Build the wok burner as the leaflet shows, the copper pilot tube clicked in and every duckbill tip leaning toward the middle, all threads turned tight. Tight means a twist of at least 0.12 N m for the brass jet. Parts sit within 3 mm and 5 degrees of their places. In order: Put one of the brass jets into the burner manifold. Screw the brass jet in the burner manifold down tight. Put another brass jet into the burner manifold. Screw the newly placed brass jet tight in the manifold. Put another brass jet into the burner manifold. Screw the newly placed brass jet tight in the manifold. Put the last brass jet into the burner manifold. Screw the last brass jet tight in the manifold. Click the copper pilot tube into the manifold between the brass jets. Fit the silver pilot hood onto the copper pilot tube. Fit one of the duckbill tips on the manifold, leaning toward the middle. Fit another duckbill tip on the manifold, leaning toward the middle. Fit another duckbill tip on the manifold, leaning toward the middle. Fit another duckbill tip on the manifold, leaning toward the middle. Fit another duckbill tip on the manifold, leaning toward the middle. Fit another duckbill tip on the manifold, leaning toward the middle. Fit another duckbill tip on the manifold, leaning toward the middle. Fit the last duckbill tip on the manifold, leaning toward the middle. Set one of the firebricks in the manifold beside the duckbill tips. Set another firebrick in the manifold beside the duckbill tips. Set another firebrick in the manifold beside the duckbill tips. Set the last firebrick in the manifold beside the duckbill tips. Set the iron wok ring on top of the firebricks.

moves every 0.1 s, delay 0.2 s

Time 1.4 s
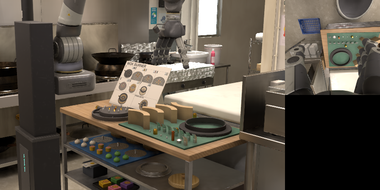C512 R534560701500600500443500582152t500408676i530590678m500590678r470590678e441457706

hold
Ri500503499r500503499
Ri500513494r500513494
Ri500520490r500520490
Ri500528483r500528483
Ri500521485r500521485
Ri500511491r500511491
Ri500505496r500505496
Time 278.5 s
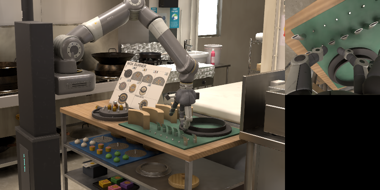C512 R552638733499600506479494598026t500474676i530625657m500523678r470622659e491504770

R500518500e508504491
R500521500e509507493
R499519500e507509497
R495515501e504507499
R493509500e502503500
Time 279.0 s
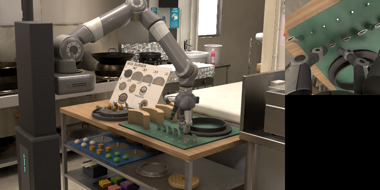C512 R552644732499600505479495598026t500474676i530625657m500523678r470622659e493506768

R495504499e501501500
Rt500504500m500495500r500502498
R500501500t500505500
Rt500505500m500494500
R500501500t500505500m500494500r500503497
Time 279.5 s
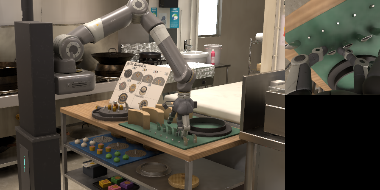C512 R550649732499600505479494598025t500475676i530625657m500523678r470622659e495508768

Rt500505500m500494500
Rt500501500m500498499
Rt500504498i500497502m500492496r500503498
R500499500t500508496i500493506m500486493r500499501
R500495500t500511495i500493506m500482492r500494505
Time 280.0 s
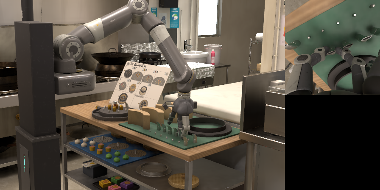C512 R550649733499600505479495598014t500480676i530625657m500517679r470621661e495508768

R500488500i500492506m500483493r500492506
R499477501i500492506r500491507
R497468505500501501500i500492506r500493505
R489461516499505501500i500492505r500493505
R479460530499509500500i500492505r500496503e462471523
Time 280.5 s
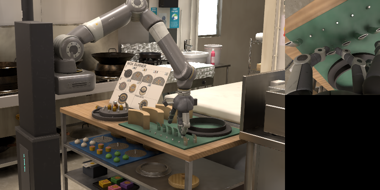C512 R550644733499600506480494598011t500481675i530615665m500516678r470614666e493504768

R470470542500513500500i500492505r500497502e457476530
R465484550500515501500i500492505r500499500e457485532
R464495553500516501500i500492504e457491533
R464500553500517501500r500498501e457496532
R463500553500517501500i500496502r500495503e456498530
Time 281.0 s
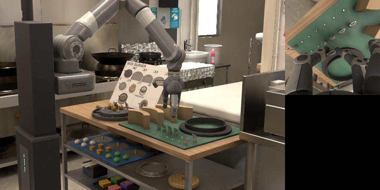C512 R537627750500600505498495600011t500481675i530603673m500516678r470607671e473491779

R463500552500516501500i500497501r500494503e454499527
R463500552500516500500e452501525
R463501552500516500500r500497501e451504523
R464500553500516501500r500496502e450506521
R463500553500516501500e450508518
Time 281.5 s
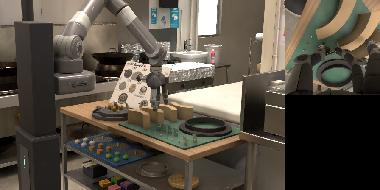C512 R517627779502600505530495595011t500481675i530595676m500516678r470601674e447490795

R463500552500516500500r500496502e450510515
R463500552501516500500e450512512
R464501552501517500500e452515510
R464503552500517501500e454518509
R465509550500515501500e460523509
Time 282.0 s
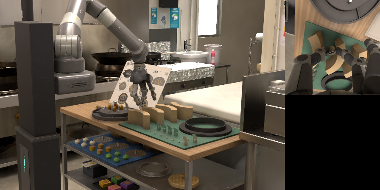C512 R497627808503600504558495581011t500481675i530595676m500516678r470596676e419495805

R468516545500514500500e467526509
R479521530501509500500e481523509
R490522515501504500500
R498514504
hold
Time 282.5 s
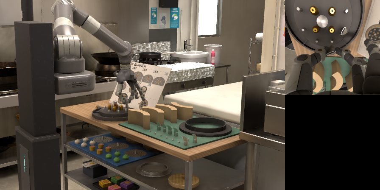C512 R480633832504600502577495563011t500481675i530595676m500516678r470596676e399508810

hold
R500500499501500500500
hold
hold
hold
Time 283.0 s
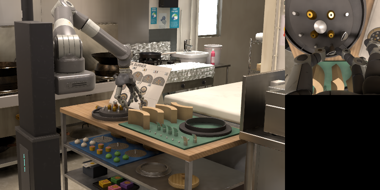C512 R479637833504600503578495562011t500481675i530595676m500516678r470596676e399510811

R500501500500501500500
R500504500501502500500
R500505500
R500505499
R500505500
R500506500
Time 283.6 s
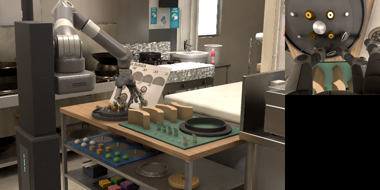C512 R479639833504600504579494561011t500481675i530595676m500516678r470596676e399511812

R500506500
R500505499
R500505499
R500505500
hold
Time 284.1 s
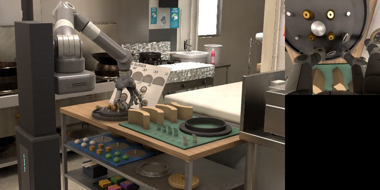C512 R479642833504600504579494561011t500481675i530595676m500516678r470596676e400513813

hold
hold
Rt500507497m500487495r500499500
R500499500t500503499m500496498
Rt500499500m500501500r500501500
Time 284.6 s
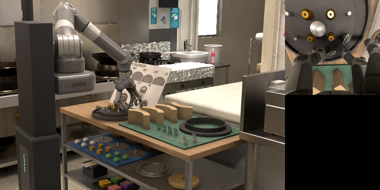C512 R479643834504600504579494561011t500481675i530595676m500516678r470596676e400513813

Rt500498500m500502500r500501500
Rt500497500m500503500
Rt500496500m500504500
Rm500503500
Ri500512494m500503500r500512494
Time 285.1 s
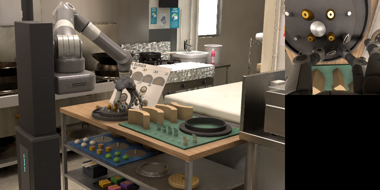C512 R479643834504600504579494561017t500478675i530595676m500519678r470596676e400513813

Rt500498500i500517491m500503500r500517490
Ri500517490r500516490
R500499499i500516489r500513491
R501497497i500513490r500513490
R502492494i500510492r500510492
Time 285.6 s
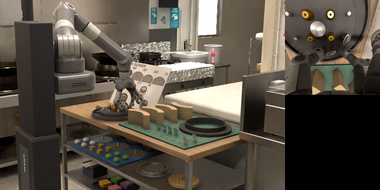C512 R479643834504600504579494561025t500475675i530612667m500523678r470612667e400513813

R504481492i500506495e499488494
R507472490500498500500e501481491
R517469476500492500500r500501499e514473489
R529473460499487500500e529469488
R537482450499484501500e541472489
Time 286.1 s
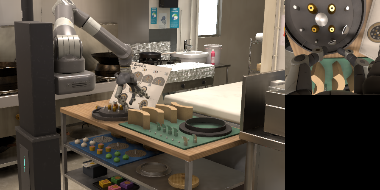C512 R481633829504600505577494563026t500475675i530624657m500524678r470624658e400507810

R539490447500483501500r500502498e548478489
R538495447500483500500e550483488
R538496447499483500500e550486487
R538496446499483500500e551488485
R539496447499483500500e550490482
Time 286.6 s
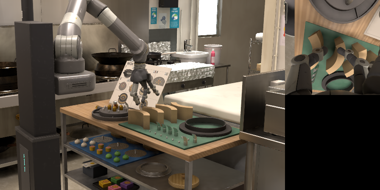C512 R501626802502600506554494584026t500475675i530624657m500524678r470623659e422493803

R539497447499483499500e549493479
R538496447500483499500e548495477
R537496446500483500500e547497475
R538497447499483500500e545500473
R539499446499483499500e544503471
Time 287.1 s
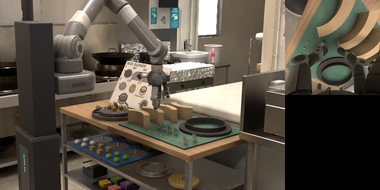C512 R522624772501600506523494597026t500475675i530624657m500524678r470623659e450488793

R537502448500484499500e544507471
R533516453500485500500e545516474
R528529461500488500500e543524478
R517533476500493499500
R506528491
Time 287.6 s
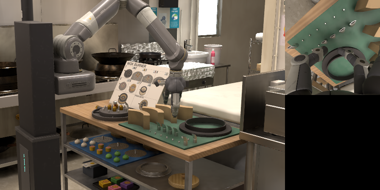C512 R542628745498600505492494600026t500475675i530624657m500524678r470623659e476492777

R500516499
R500505501499500499500
hold
hold
hold
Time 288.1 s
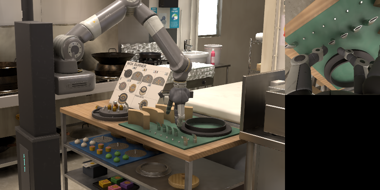C512 R545638740499600505488495599026t500475675i530624657m500524678r470623659e486500773

hold
R500509500
R500518501
R499522500
R498520501e508512501
R495514500e505509502
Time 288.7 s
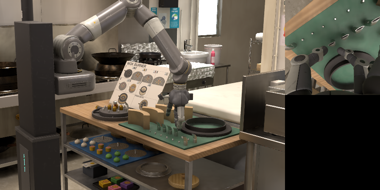C512 R545642740499600505488495599026t500475675i530624657m500524678r470623659e487502773

R493509501e501503501
Re500501500
R498501500t500503500m500496500r500502498
Rm500495500
R500501500t500504501
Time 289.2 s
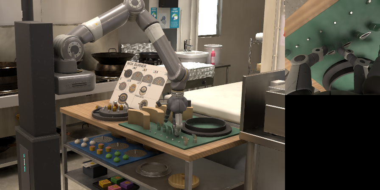C512 R543649741499600505488495599026t500475675i530624657m500524678r470623659e489506774

Rt500504501m500495500
Rt500504500m500495500
Rt500505500m500495500
Rt500502499m500497499
R500499500t500506498i500496504m500491496r500499500
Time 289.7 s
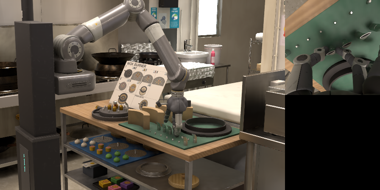C512 R543649741499600505488495599015t500479676i530624657m500518678r470622659e490506774

R500495500t500510496i500493506m500484493r500496504
R500488500t500511495i500493506m500483492r500493506
R499479500t500512495i500492506m500483493r500493505
R497470503501502500500t500511496i500492506r500493505e484481503
R489461513500508500500i500492506r500493505
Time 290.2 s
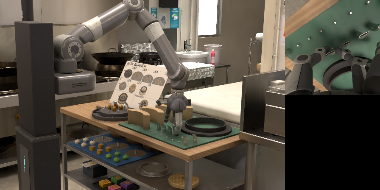C512 R543647741499600505488495599012t500481676i530619662m500516677r470617664e488504774

R479458524500515501500i500492505r500493505
R469467535500522501500i500492505
R463480542500526501500i500493504r500498501e450486532
R461490546500528501500i500493504r500501499
R459496547499529501500
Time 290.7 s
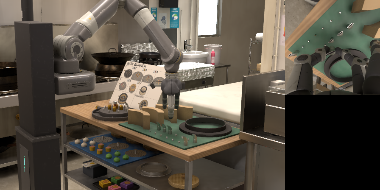C512 R534628750501600506509494599011t500481675i530607671m500516677r470607671e471490780

R459497546499529501500i500496502r500498501e445502531
R459497546500529500500e442505529
R459497547500529500500i500497501r500496502e440507524
R459497546500529501500i500497501r500496502e439510520
R459497545500529501500e438513516
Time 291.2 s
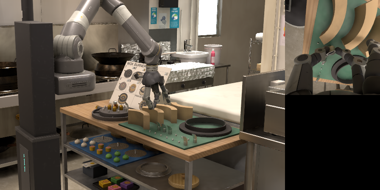C512 R513624775504600504560495580011t500481675i530599675m500516677r470605672e441489797

R460497546501528500500i500497501r500496502e438516512
R460497546501528500500e438519508
R459498546500529501500
R459501546500529501500r500497501
R461506545500528501500e451529502
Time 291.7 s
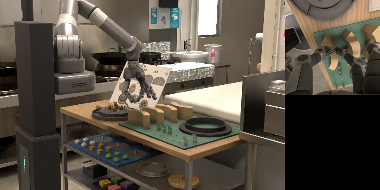C512 R490622801506600502593494536011t500481675i530595676m500516677r470600674e405497805

R466518540501525500500
R472530532501520500500r500497501
R484533518501512501500
R495527506
R500515500501501500500
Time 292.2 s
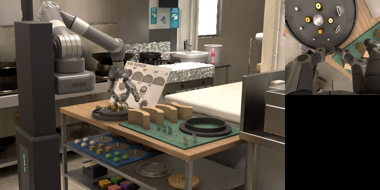C512 R470630823506600499599494488011t500481675i530594676m500516677r470596676e381514807

hold
R500500499
hold
hold
hold
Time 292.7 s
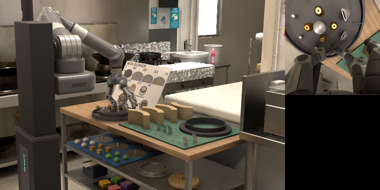C512 R469637825505600499598495483011t500481675i530594676m500516677r470594676e381520809

R500501500
R500503500500502501500
R500504500
R500505499e499507502
R500505499
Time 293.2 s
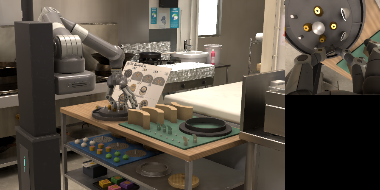C512 R469638825504600499598495482011t500481675i530594676m500516677r470594676e381520809

R500505500
R500505500
R500505500
R500505500
R501505500
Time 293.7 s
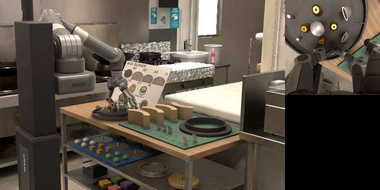C512 R469641825504600499598496482011t500481675i530594676m500516677r470594676e381523810

R501504500
hold
hold
Rt500508497m500487495
R500499500t500503499m500496499
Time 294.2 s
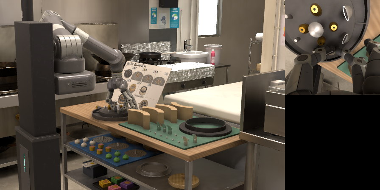C512 R469643825504600499598495482011t500481675i530594676m500516677r470594676e382524811

Rt500499500m500501500
Rt500498500m500502500
Rt500497500m500503500
Rt500496500m500504500
Rt500495500i500514493m500505500r500514493
Rt500497500i500520489r500520489
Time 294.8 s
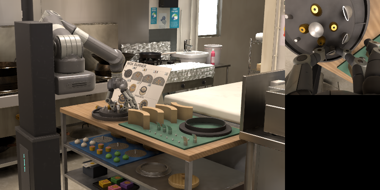C512 R469643825504600499598495482017t500479676i530594676m500519678r470594676e382524811

Rt500498500i500522486r500522486
Ri500516489r500516489
R500499499i500511491r500511491
R498497496i500506495r500506495
R497493494i500502498r500502498
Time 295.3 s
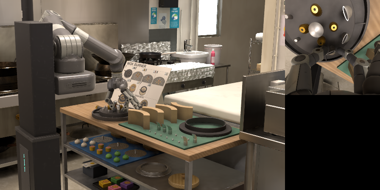C512 R469643825504600499598495482025t500475676i530618663m500523678r470618663e382524811

R499482494
R503471495501498500500i500505496r500505496
R513464487501490500500e508469491
R523462475501482500500r500503497
R532473466501475500500
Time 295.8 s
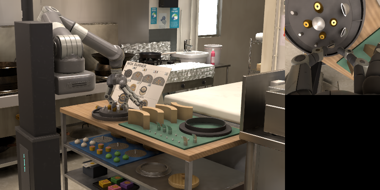C512 R469635822505600500598495483026t500475676i530622660m500523678r470622660e381517808

R538488461501471500500
R540497459502469500500e560473499
R539501459502469501500e563478497
R537503459501470501500e565482493
R537503460501471501500e563486490
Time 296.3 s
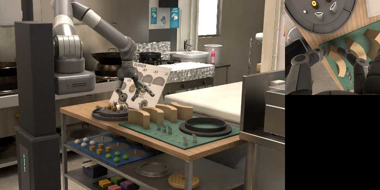C512 R486623805503600506595495530026t500475676i530625657m500523678r470625657e403497805

R537502461502471501500e562490487
R537503462502471501500
R537503461501471501500
R539503459501470501500e556500479
R540503459501469501500e554504477
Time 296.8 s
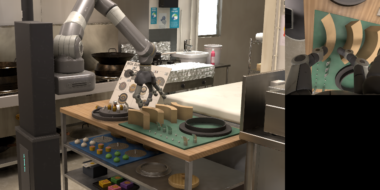C512 R506625783496600509564495577026t500475676i530625657m500523678r470625657e439490798

R541504458500468501500e552508475
R541506457500468502500e550512474
R539513458500469502500e548517475
R535520464500473501500e543521478
R523523477500482501500e530521487
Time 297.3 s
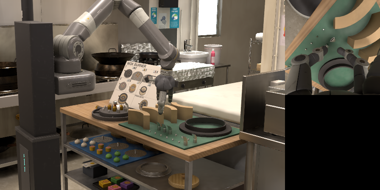C512 R528628760488599506509495599026t500475676i530625657m500523678r470625657e469493785

R510522490500492500500
R502513497
hold
R499500500500500499500
hold
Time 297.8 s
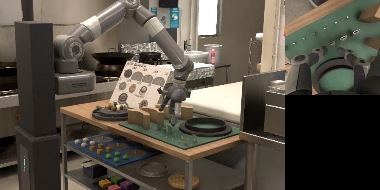C512 R539638749484599502480495598026t500475676i530625657m500523678r470625657e484503778

R500501501
R501508501
R501517500
R500521499
R499519500
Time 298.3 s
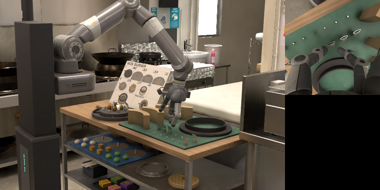C512 R539639749485599502480495598026t500475676i530625657m500523678r470625657e484503778

R496515500
R494510500e500505504
hold
R498501500t500504500m500496500
R500500500t500505500m500495500
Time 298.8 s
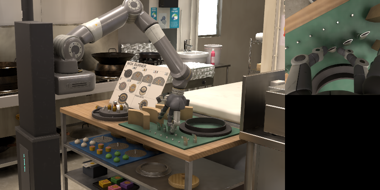C512 R537649749485599502480495598026t500475676i530625657m500523678r470625657e487509779

R500501500m500495500
Rt500505500m500495500
Rt500505500m500495500
Rt500502500m500499500
Rt500503498i500498502m500494497r500498502
